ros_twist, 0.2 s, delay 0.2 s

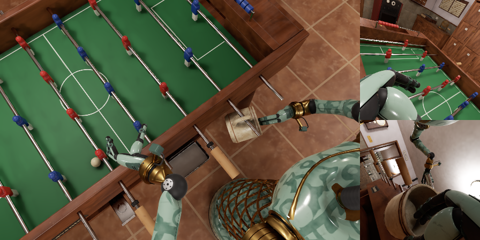R 306 -155 759, 47 72 -52, 3 57 82, 29, tips 13 18 104, 18 61 105, 4 60 105. L 471 274 1076, 82 -43 -38, -35 -90 27, 81, tips 13 10 103, 18 -89 104, 3 -89 105. Camera 242 285 1771, 24 -19 -95, -61 -79 0

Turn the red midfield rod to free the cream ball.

right_twist: {linear: {x: -0.071, y: -0.152, z: 0.051}, angular: {x: 0.00, y: 0.00, z: 0.00}}
right_gripper: {position: 0.029}
right_thumb: {thumb_x: 0.000, thumb_y: 0.000, thumb_z: 0.000}
right_index: {index_x: 0.000, index_y: 0.000, index_z: 0.000}
right_middle: {middle_x: 0.000, middle_y: 0.000, middle_z: 0.000}
left_twist: {linear: {x: -0.001, y: -0.003, z: 0.001}, angular: {x: 0.00, y: 0.00, z: 0.00}}
left_gripper: {position: 0.081}
left_thumb: {thumb_x: 0.000, thumb_y: 0.000, thumb_z: 0.000}
left_index: {index_x: 0.000, index_y: 0.000, index_z: 0.000}
left_middle: {middle_x: 0.000, middle_y: 0.000, middle_z: 0.000}
